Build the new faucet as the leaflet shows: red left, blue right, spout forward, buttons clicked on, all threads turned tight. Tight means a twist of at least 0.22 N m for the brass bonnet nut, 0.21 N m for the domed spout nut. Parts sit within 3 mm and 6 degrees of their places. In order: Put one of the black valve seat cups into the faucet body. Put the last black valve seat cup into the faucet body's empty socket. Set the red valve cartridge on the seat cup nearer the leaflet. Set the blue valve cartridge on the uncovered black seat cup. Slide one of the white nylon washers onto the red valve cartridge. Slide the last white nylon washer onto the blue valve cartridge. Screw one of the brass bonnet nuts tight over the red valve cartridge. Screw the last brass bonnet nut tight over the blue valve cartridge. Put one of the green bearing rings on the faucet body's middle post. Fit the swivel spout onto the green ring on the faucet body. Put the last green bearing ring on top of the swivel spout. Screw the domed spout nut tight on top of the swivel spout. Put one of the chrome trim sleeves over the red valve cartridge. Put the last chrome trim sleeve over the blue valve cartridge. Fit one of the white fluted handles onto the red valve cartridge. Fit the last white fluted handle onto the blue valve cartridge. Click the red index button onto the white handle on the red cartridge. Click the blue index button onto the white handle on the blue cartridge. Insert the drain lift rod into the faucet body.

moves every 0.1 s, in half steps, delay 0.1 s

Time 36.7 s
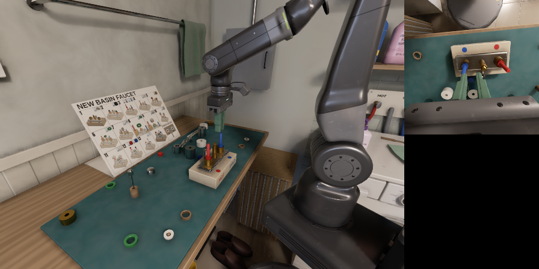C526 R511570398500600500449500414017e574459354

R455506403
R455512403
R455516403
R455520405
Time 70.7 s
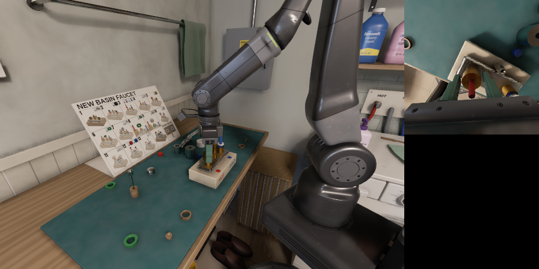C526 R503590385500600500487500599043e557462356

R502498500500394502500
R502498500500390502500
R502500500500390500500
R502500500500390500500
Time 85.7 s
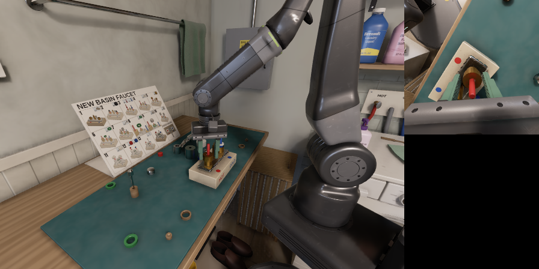C526 R503589385499600500406499465043e558462356

R502500500500398498500
R500498500500398498500
R500498500500398500500
R502500500500398500500
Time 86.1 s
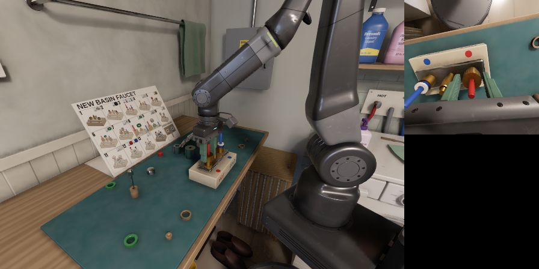C526 R503589385500600500458500409043e557462356

R502500500500398500500
R502500500500398500500
R502498500500400500500
R502498500500400500500
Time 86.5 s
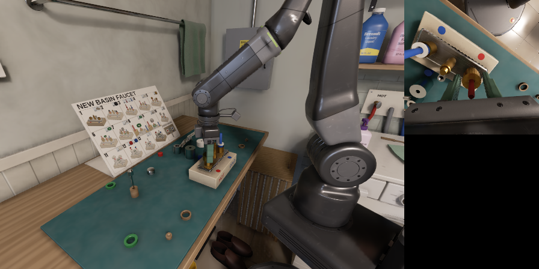C526 R503589385500600500532500405043e557462356

R500500500500398500500
R500500500500398500500
R502498500500398500500
R502498500500398500500
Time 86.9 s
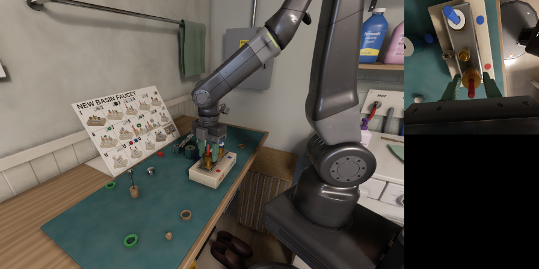C526 R503589385500600500589500455043e557462356

R502500500500398500500
R502500500500398500500
R502500500500406500460
R502498500500444500460
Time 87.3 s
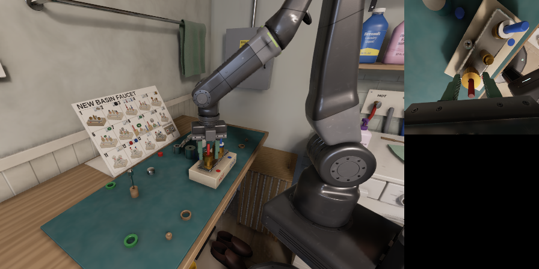C526 R503589385500600500596499528043e557462356

R502498500500486500460
R500500502500510500500
R504500502500528500490
R502500502500560500490
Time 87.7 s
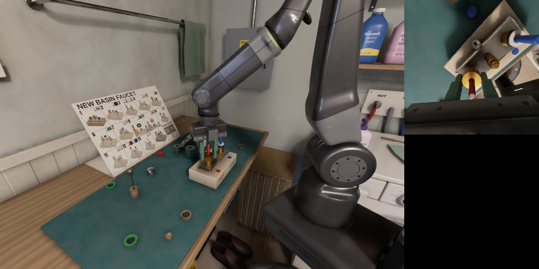C526 R503589385500600500597500526035e557462356

R502500502500590500490
R504500502500602500500
R504500502500606500500
R504500502500606500500
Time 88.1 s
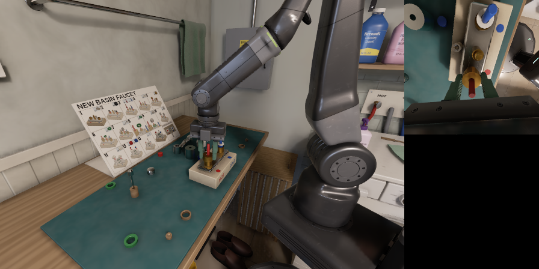C526 R502589385500600500590500456035e557462356

R504500502500606500500
R504500502500606500500
R504500500500606500500
R504500500500606500500
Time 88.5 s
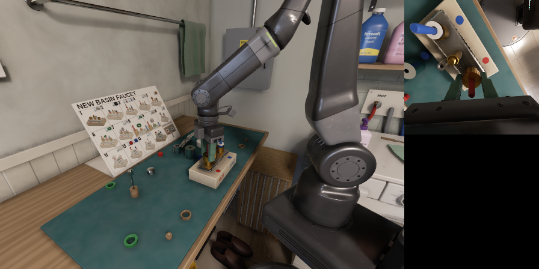C526 R502589385500600500532500405035e557462356

R504500500500606500500
R504500500500606500500
R504500500500606500500
R504500500500606500500
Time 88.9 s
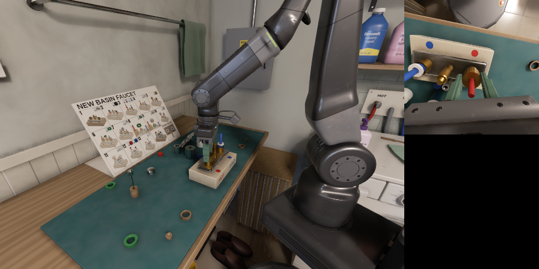C526 R502590385500600500456500410035e557462356

R504500500500606500500
R504500500500606500500
R504500500500598500500
R504500500500562500500
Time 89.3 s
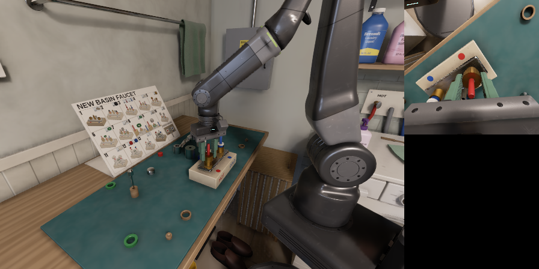C526 R502590385500600500406500466035e557462356

R504500500500524500500
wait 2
R502500502500504500510
R502500502500504500508
hold
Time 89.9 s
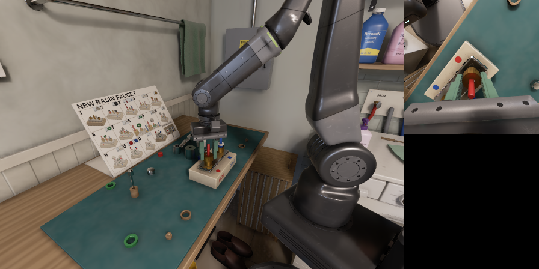C526 R503590385500600500403500474034e557462356

hold
hold
hold
hold
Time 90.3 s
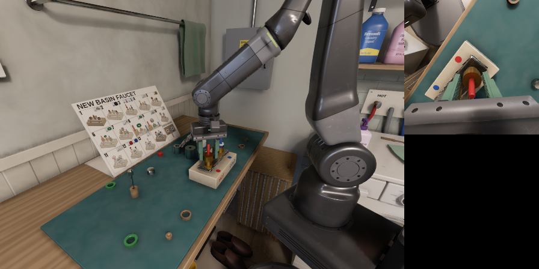C526 R503590385500600500403500476042e557462356

hold
R502476500
R502454500
R504440498
R504440502
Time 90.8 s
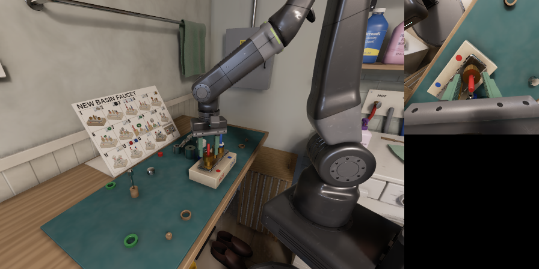C526 R503583385500600500403500476042e564460354

R502444522500492500500
R504456547500484500503
R505474573500478500500
R505488595500474500500
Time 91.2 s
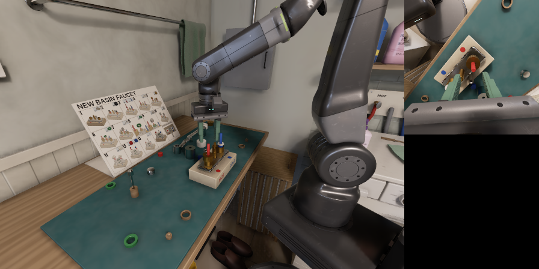C526 R503572392499600500405499468042e568460355

R506498605500474498500
R508504605502474498500
R508506603502472500500
R508506603502472500500
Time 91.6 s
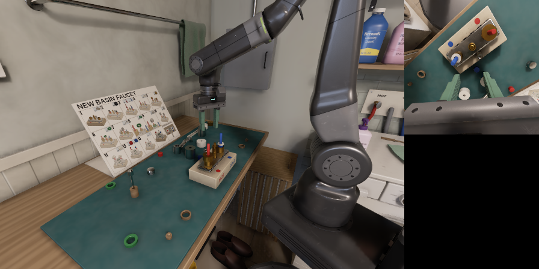C526 R504572414500600500413500450045e561462365

R506508605500474500500
R506510605500474500500
R508512603502474500500
R508514601502474500500
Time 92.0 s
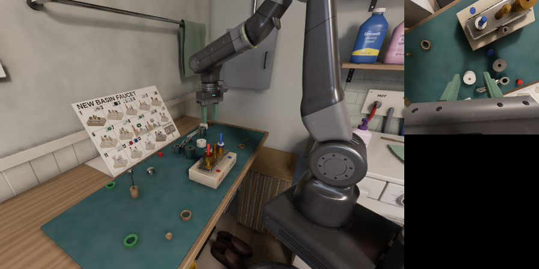C526 R506574437500600499425499433045e553467378

R508514601502474500500
R506514601502472500500
R506516601502472500500
R509518599502474500500
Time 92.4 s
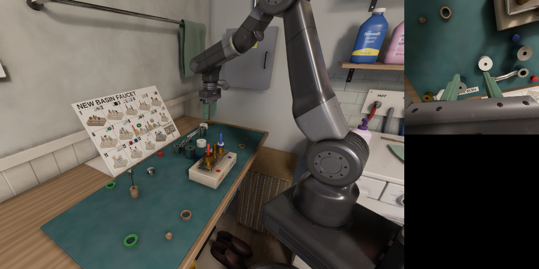C526 R507577460500600499441499419045e547475393

R509520599502474500500
R507522599500474500500
R507524599500474500500
R507526599502474500500
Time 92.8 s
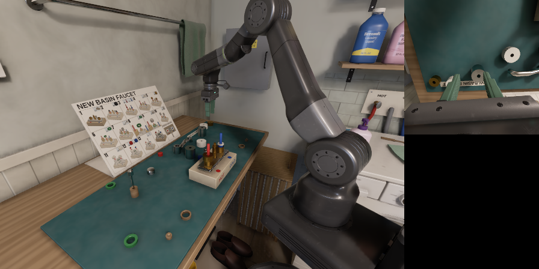C526 R508582483500600499458499409045e543486409

R507530597502474500500
R507534593502474500500
R508540587502474500500
R507544575502472500500
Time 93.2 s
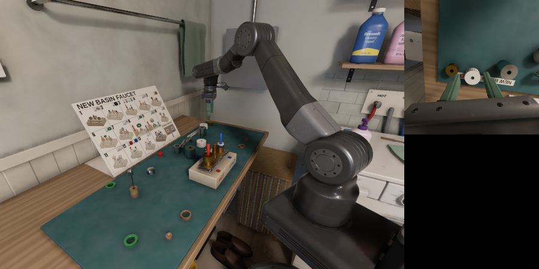C526 R510590504500600499477500403045e540502424

R503544551500472500500
R501538528500476502500
R501520510502486502500
hold
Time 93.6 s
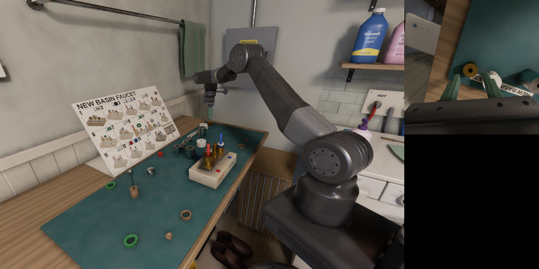C526 R510598514500600499495499400045e539511431

hold
hold
hold
R500500498
hold
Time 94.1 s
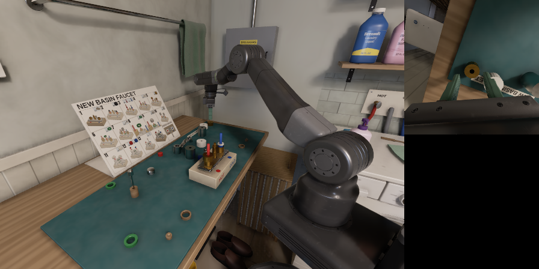C526 R510599514500600500497500400045e539511431

R498500496
hold
hold
hold
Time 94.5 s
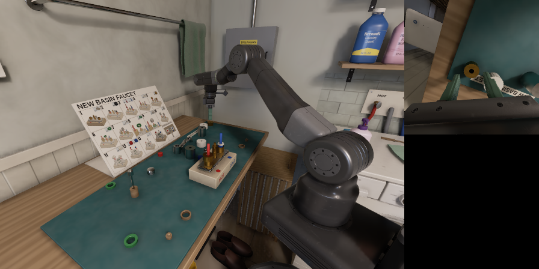C526 R510599514500600500497500400045e539511431

R502512498
R504528498
R504536496
R502534498
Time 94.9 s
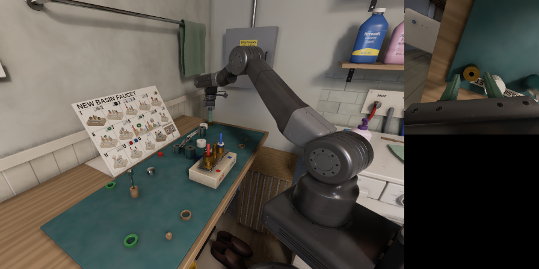C526 R511604514500600500497500400045e539513432

R500528498
R500520498
R500510498
hold
